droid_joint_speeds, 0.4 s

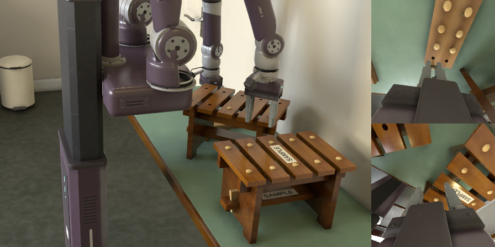R joints 7 -8 59 106 1 22 -54, 320 -219 253, 0 1 -100, 72 -70 0, 56. L joints 19 48 37 89 3 6 -22, 385 300 76, 0 0 -100, 0 -100 0, 14. Torso joints 839. Base. Camera -352 -1385 842, 33 85 -42, 94 -34 5

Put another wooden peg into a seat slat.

[0.00, 0.00, 0.00, 0.00, 0.00, 0.00, 0.00, 0.40, -0.10, -0.21, -0.04, 0.16, -0.09, 0.11, 0.19, 1.00, 0.000, 0.000, 0.000, 0.000]
